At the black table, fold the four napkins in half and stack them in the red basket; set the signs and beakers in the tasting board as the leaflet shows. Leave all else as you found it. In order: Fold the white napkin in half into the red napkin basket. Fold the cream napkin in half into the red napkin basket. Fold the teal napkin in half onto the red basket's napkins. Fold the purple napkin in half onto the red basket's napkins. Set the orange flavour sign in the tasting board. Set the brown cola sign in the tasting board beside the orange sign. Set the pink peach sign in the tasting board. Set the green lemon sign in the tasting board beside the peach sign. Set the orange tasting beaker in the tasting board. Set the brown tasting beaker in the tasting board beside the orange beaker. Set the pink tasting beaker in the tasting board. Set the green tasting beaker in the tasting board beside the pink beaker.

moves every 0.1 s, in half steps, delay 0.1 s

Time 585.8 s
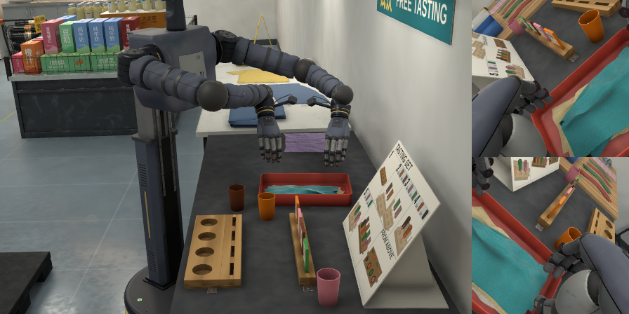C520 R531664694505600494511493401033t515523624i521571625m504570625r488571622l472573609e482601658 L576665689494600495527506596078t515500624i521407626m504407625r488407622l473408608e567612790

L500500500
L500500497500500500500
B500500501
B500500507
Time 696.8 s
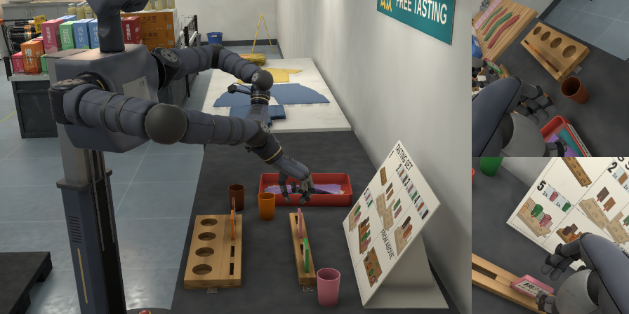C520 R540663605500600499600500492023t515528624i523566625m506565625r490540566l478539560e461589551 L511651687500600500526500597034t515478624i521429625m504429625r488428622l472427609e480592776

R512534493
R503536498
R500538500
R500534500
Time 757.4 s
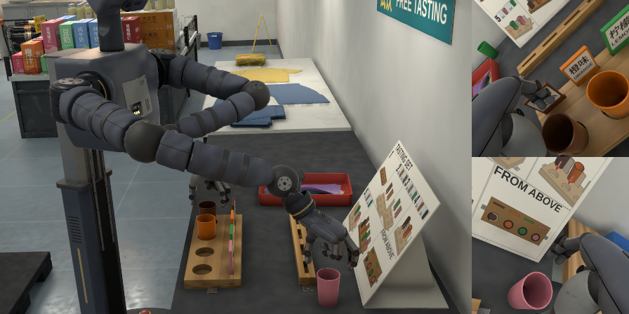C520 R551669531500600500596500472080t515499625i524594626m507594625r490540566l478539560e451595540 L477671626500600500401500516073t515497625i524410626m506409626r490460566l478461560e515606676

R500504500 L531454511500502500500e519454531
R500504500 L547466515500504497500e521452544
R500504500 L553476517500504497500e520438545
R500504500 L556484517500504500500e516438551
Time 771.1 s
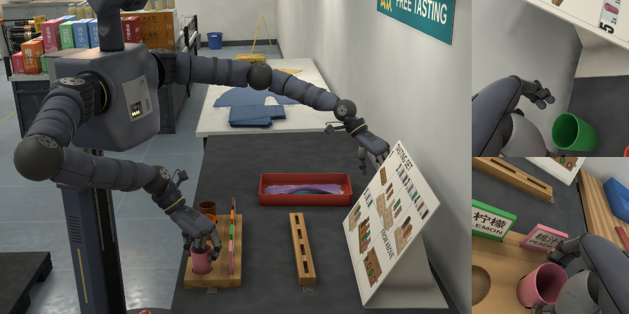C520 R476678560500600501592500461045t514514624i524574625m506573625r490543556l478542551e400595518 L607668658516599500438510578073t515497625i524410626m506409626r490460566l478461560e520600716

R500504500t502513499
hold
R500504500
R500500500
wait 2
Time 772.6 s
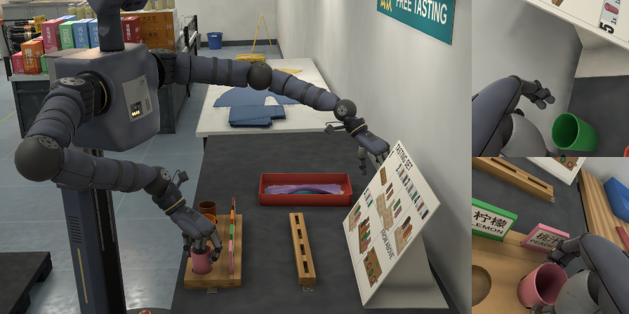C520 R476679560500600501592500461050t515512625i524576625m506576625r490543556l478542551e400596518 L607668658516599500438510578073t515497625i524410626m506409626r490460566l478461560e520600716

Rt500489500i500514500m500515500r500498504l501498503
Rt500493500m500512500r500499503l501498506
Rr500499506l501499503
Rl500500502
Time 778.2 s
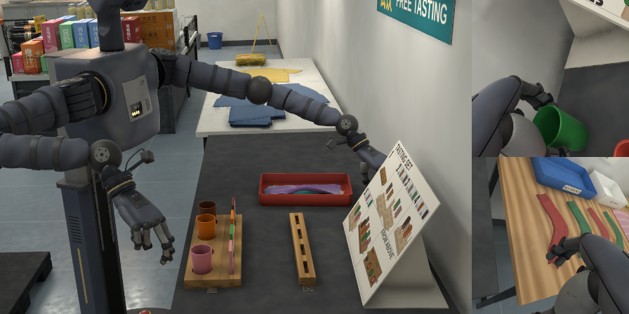C520 R454648513499600500577500437074t515502625i524591625m506591625r491540566l479539560e354589529 L608681658516599500438510578047t516487625i524424626m506425626r490460566l478461560e519610707

Lt500499500i500501500m500502499
Lt500492499i500501499m500504499r500500499l501500499
Lt500487499i499503499m500506499r500500497l501500497
Lt500486499i499505499m500507499
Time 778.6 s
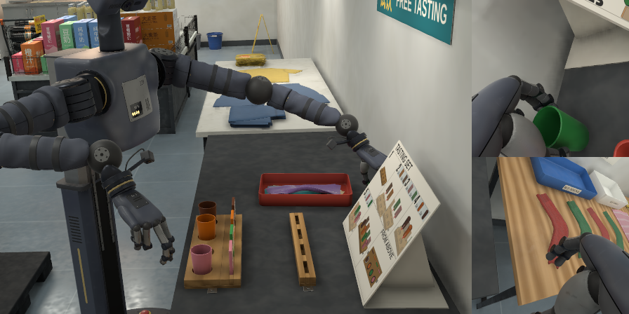C520 R454648513499600500577500437074t515502625i524591625m506591625r491540566l479539560e354589529 L608681658516599500438510578046t515487624i524426625m506426625r490460565l479461559e519610707

Li499506499m500507498r500500497l501500497
Li500507499m500508498r500500497
Lt501488498r500500497l500500498
Lr500500497l500500498
hold
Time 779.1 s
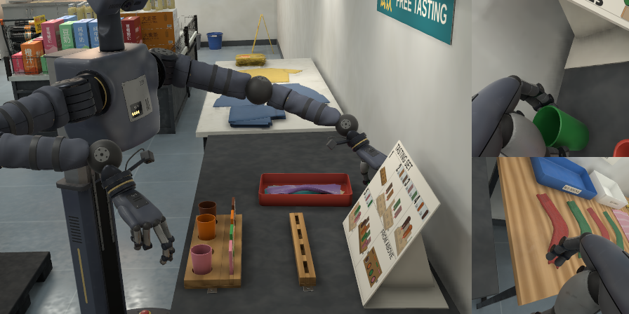C520 R454648513500600500577500437074t515502625i524591625m506591625r491540566l479539560e354589529 L608681658516599500438510578045t515486625i524426625m506427625r490460561l479461555e519610707

Li499505499r500499497l500499498
hold
L498498501
L498494501r499499499l500499499
L500486500
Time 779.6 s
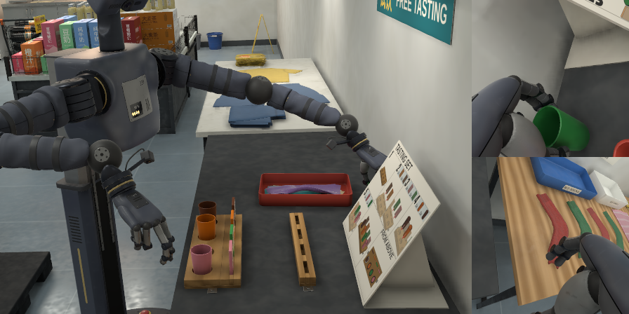C520 R454648513499600500577500437074t515502625i524591625m506591625r491540566l479539560e354589529 L608681658516599500438510578045t515486624i524427625m506427625r491459558l479460553e519610707

L500482500
L498480501r500499499l500499499
L497478500
L496474501
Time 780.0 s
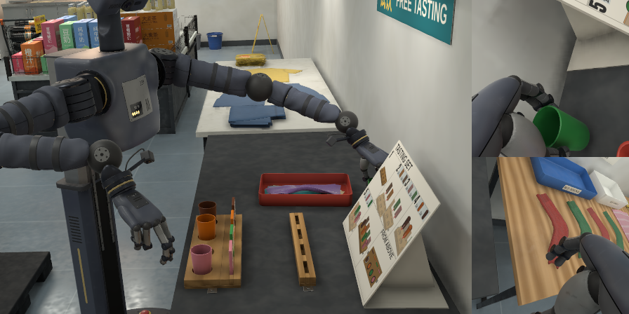C520 R454648513499600500577500437074t515502625i524591625m506591625r491540566l479539560e354589529 L608678658516599500438510578045t516486624i524426625m506427625r490459557l478459552e519607709

L493472501
L488466501
L483462501e503460536
L477460500e501456537
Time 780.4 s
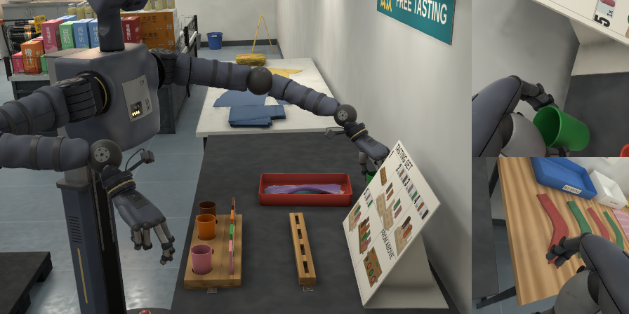C520 R454648512499600500577500437074t515502625i524591625m506591625r491540566l479539560e354589529 L607672658516599500438510578045t516486624i524426625m506427625r490458556l478458551e520602715

L472464499e498458537
L469468499
L459472496500496500500
L448476495500492500500
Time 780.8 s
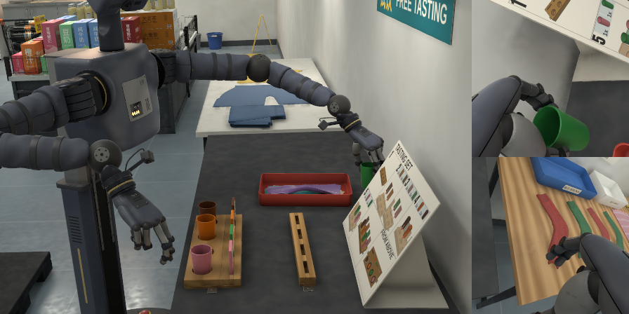C520 R454648513500600500577500437074t515502625i524591625m506591625r491540566l479539560e354589529 L601664658516599500438510578045t516486624i524426625m506427625r490458556l478458551e520593723

L437478491498492501500
L429480487500494503500
L425482485500494503500
L427484483501492502500e490474523
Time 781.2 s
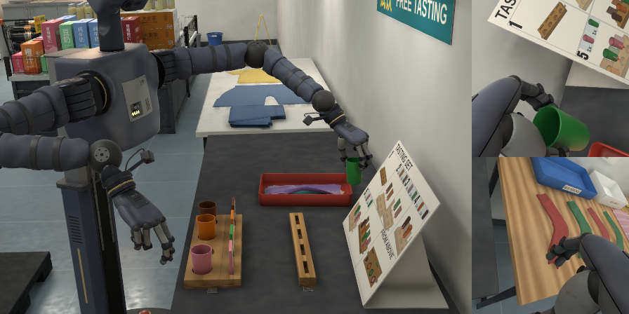C520 R454648513499600500577500437074t515502625i524591625m506591625r491540566l479539560e354589529 L588659656516599500434510574045t516486624i524426625m506427625r490458556l478458551e518583731

L430486481500492500500e490482520
L430486475500492500500
L431486470498492501500
L433486463498492501500
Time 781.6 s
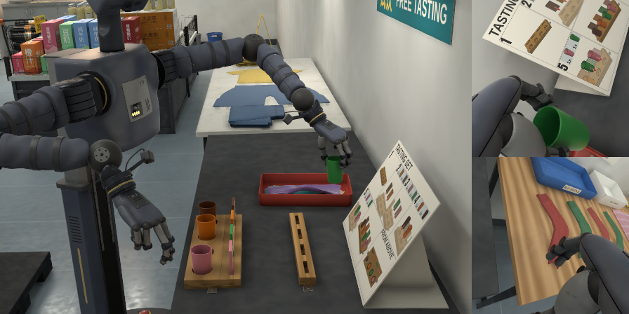C520 R454648513499600500577500437074t515502625i524591625m506591625r491540566l479539560e354589529 L573656652516599502430510571045t516486624i524426625m506427625r490458556l478458551e515579736

L431490457501494502500
L431490450501494502500
L431490447500494500500e513496467
L431492447500492500500e515496458
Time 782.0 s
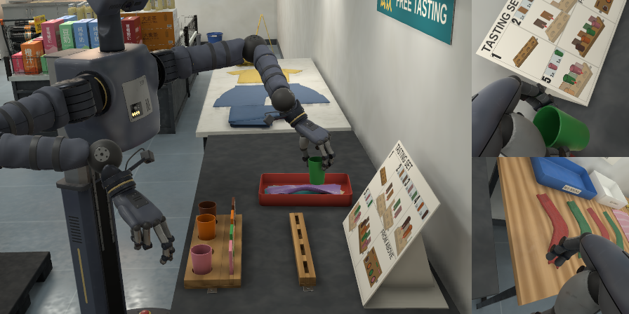C520 R454647513499600499577500437074t515502625i524591625m506591625r491540566l479539560e354589529 L558653644515599502426510567045t516486624i524426625m506427625r490458556l478458551e516580734

L434492447500492500500e516498452
L436494446501494502500e516502445
L436496446501494502500e515502438
L437498445500494500500e514502436
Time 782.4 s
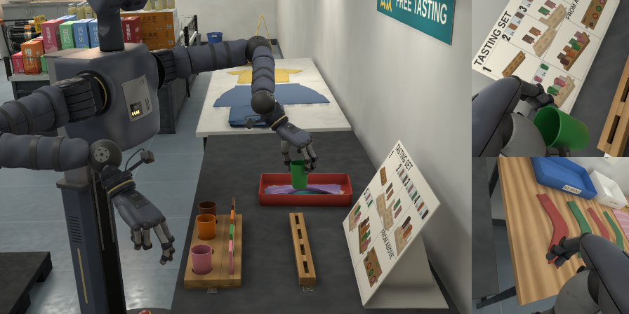C520 R454648513499600499577500437074t515502625i524591625m506591625r491540566l479539560e354589529 L543651632516599503423510563045t516486624i524426625m506427625r490458556l478458551e519580723

L439496444500494500500e512502430
L440496442500492500500e509504427
L441496440500492500500e505504418
L441498440500494500500e501506416
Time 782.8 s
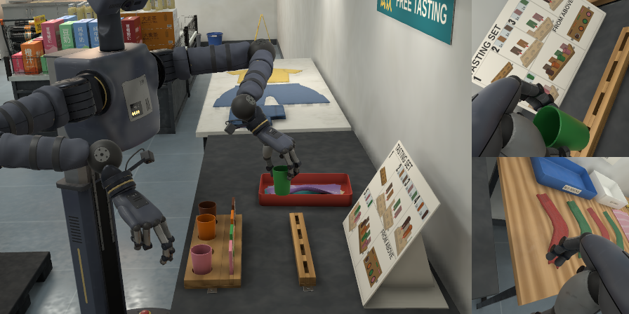C520 R454648513499600499577500437074t515502625i524591625m506591625r491540566l479539560e354589529 L530651621515599504420510559045t516486624i524426625m506427625r490458556l478458551e522580709

L442498438500494500500e498506418
L444498440500492500500e491504413
L443498443500492500500
L444498444500494500500
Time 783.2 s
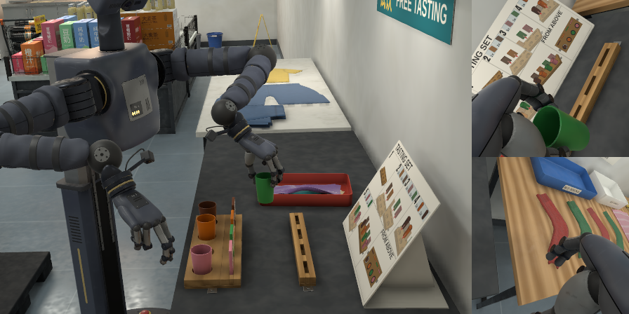C520 R454648513499600499577500437074t515502625i524591625m506591625r491540566l479539560e354589529 L517651608515599505417510554045t516486624i524426625m506427625r490458556l478458551e521581690

L444498447500494500500
L445500449500494500500
L446500450500492500500e473504430
Re498498501 L446502453500492500500e470516432
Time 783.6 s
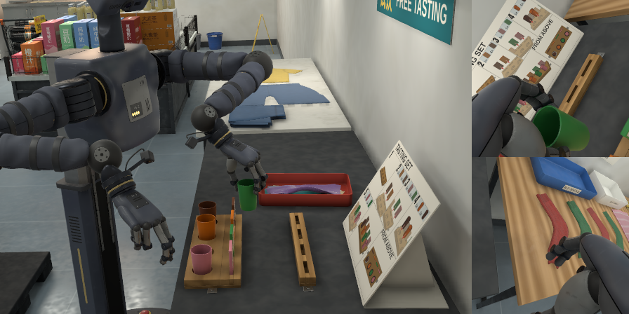C520 R454648512499600499577500437074t515502625i524591625m506591625r491540566l479539560e354589529 L505650596515599505414510550045t516486624i524426625m506427625r490458556l478458551e516584674

L446502456500494500500e473546445
L448504462500494500500e473564455
L448510472e471566459
L448512479e470566468
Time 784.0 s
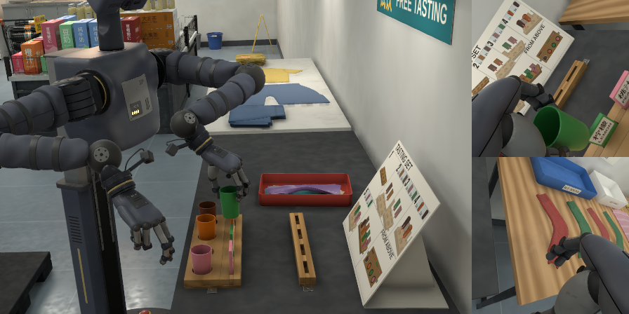C520 R454648512500600500577500437074t515502625i524591625m506591625r491540566l479539560e354589529 L493651587514599506411510545045t516486624i524426625m506427625r490458556l478458551e510592661

L448516482e469566473
L452522487e469556476
L461528492e472550484
L472530496e477544490
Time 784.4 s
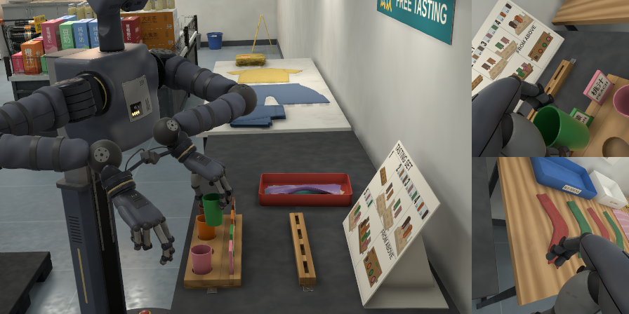C520 R454648512499600500577500437074t515502625i524591625m506591625r491540566l479539560e354589529 L482654583514599507411510545045t516486624i524426625m506427625r490458556l478458551e503606655

L478536497e481540495
L483536498e482542499
L489532499e482544506
L494530499e485542509
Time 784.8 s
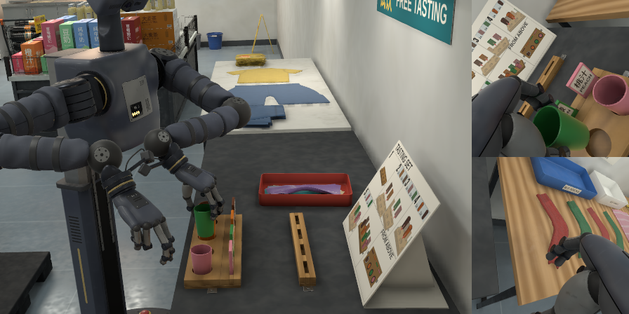C520 R454648512499600500577500437074t515502625i524591625m506591625r491540566l479539560e354589529 L478661582514599507411510545045t516486624i524426625m506427625r490458556l478458551e499615654

L498526501e487536510
L498524501e489530509
L498522501e491524507
L498520501e491522507
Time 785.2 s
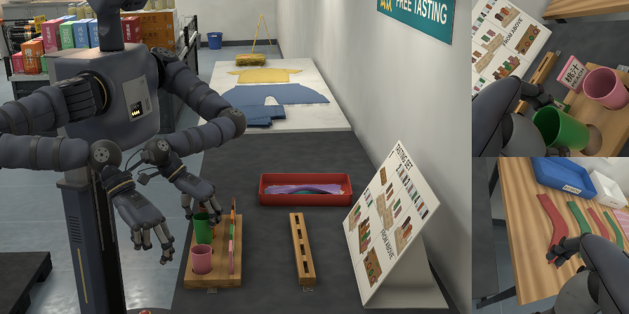C520 R454648512499600500577500437074t515502625i524591625m506591625r491540566l479539560e354589529 L476667582514599507411510545045t516486624i524426625m506427625r490458556l478458551e495623655

L500516500e491522507
L500512500e494516505
hold
hold
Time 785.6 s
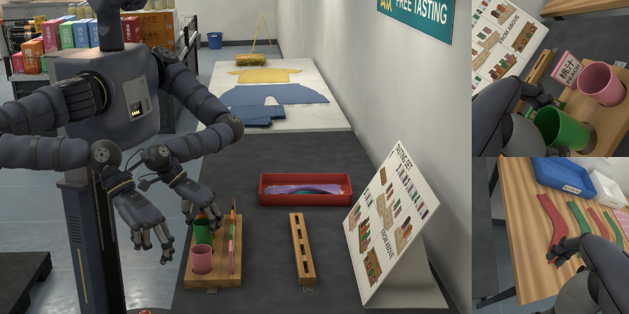C520 R454648512499600500577500437074t515502625i524591625m506591625r491540566l479539560e354589529 L476671582514599507411510545045t516486624i524426625m506427625r490458556l478458551e494627657

hold
L498500501
L498506501e492512503
L497508500e489520506
L499508498e488520504
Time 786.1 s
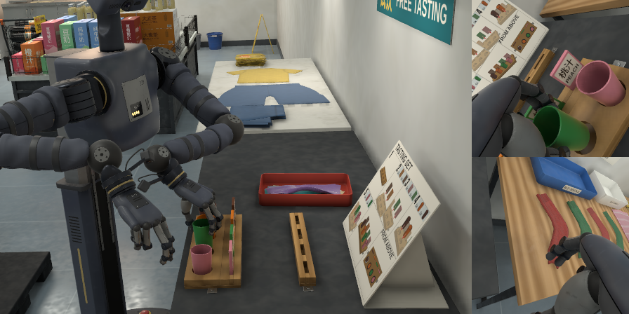C520 R454648512500600500577500437074t515502625i524591625m506591625r491540566l479539560e354589529 L476672582514599507411510545045t516486624i524426625m506427625r490458556l478458551e493628657

L499508498e491516505
L500508500
L498508501
L501508502
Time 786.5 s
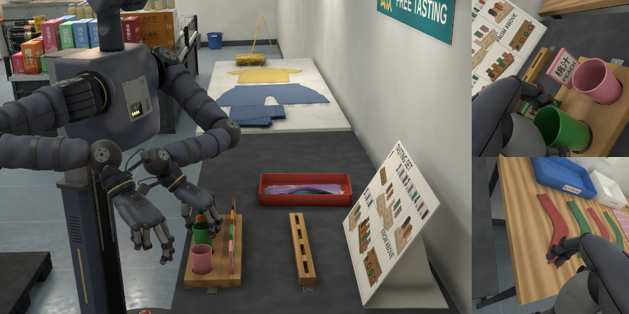C520 R454648512500600500577500437074t515502625i524591625m506591625r491540566l479539560e354589529 L476674582514599507411510545045t516486624i524426625m506427625r490458556l478458551e491631658

L500508500
L500510500
L500508500e489516506
L501508502e486522508
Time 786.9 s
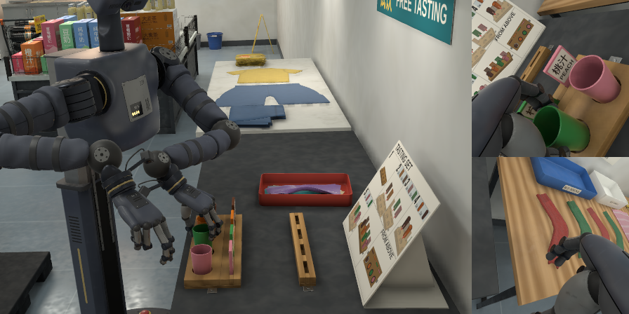C520 R454648512500600500577500437074t515502625i524591625m506591625r491540566l479539560e354589529 L476676582514599507411510545045t516486624i524426625m506427625r490458556l478458551e491632658

L500508503498498501500e489518506
L500508500m500508498r500499499
L500506500
L500506500
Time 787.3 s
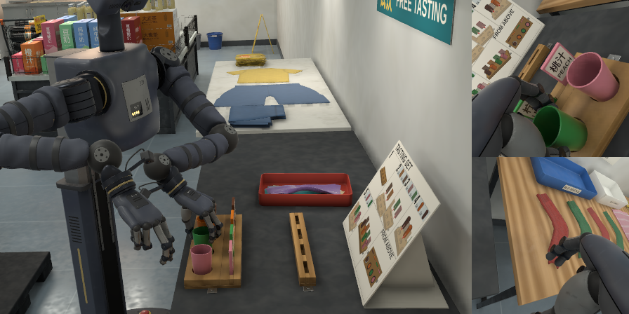C520 R454648513499600500577500437074t515502625i524591625m506591625r491540566l479539560e354589529 L476677582514599506411510544045t516486624i524426625m506427625r490458556l478458551e489636660

L500506500
hold
L500502500
L500504500
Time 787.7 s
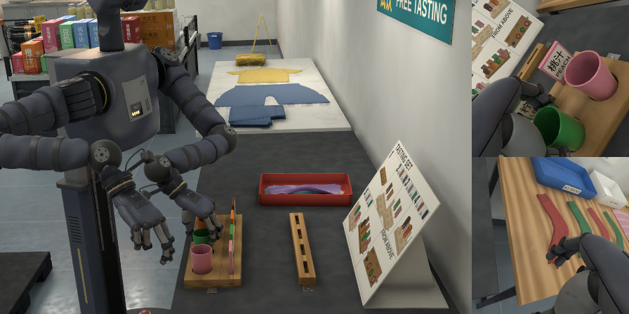C520 R454648512500600500577500437074t515502625i524591625m506591625r491540566l479539560e354589529 L476679582514599506411510544045t516486624i524427625m506427625r490457555l478458551e488636660

hold
L500504503
L500506503
L500500500
hold
